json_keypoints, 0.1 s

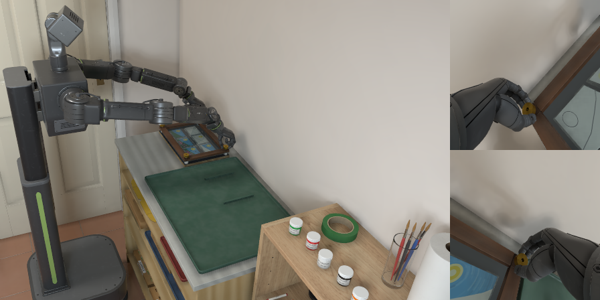R 727 -154 898, 0 0 -100, 99 -16 0, 19, tips 12 23 104, 20 54 105, 5 54 105, -8 34 50, -18 33 45. L 723 157 898, 0 0 -100, -99 15 0, 18, tips 14 -24 104, 20 -55 104, 5 -54 104, -8 -33 50, -18 -33 45. Base. Camera -143 -1773 2000, 40 75 -52, 90 -44 6
{"right": {"points": [727.1, -153.8, 1017.9, 708.1, -150.6, 897.9, 746.3, -156.7, 898.0], "thumb": [12.1, 22.7, 104.3], "index": [19.8, 54.1, 105.3], "middle": [5.1, 53.8, 105.5], "ring": [-8.1, 33.5, 50.2], "little": [-17.7, 33.4, 45.3]}, "left": {"points": [722.8, 156.6, 1017.7, 703.9, 159.6, 897.7, 741.4, 153.9, 897.6], "thumb": [14.2, -24.0, 103.9], "index": [19.9, -54.8, 104.3], "middle": [4.8, -54.4, 104.4], "ring": [-8.1, -33.5, 49.9], "little": [-17.7, -32.9, 45.1]}, "base": [0.0, 0.0, 0.000]}

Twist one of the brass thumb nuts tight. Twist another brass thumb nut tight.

{"right": {"points": [726.7, -153.3, 1017.7, 707.6, -153.6, 897.7, 745.7, -152.7, 897.7], "thumb": [11.1, 22.7, 104.3], "index": [19.8, 55.1, 105.3], "middle": [4.5, 53.6, 104.3], "ring": [-8.2, 33.5, 51.6], "little": [-17.6, 33.2, 46.8]}, "left": {"points": [724.2, 156.9, 1018.4, 704.6, 156.6, 898.4, 743.1, 157.4, 898.3], "thumb": [14.2, -23.0, 103.9], "index": [20.0, -55.8, 104.3], "middle": [4.8, -55.4, 104.4], "ring": [-8.2, -33.6, 51.5], "little": [-17.6, -32.9, 46.6]}, "base": [0.0, -0.1, 0.000]}
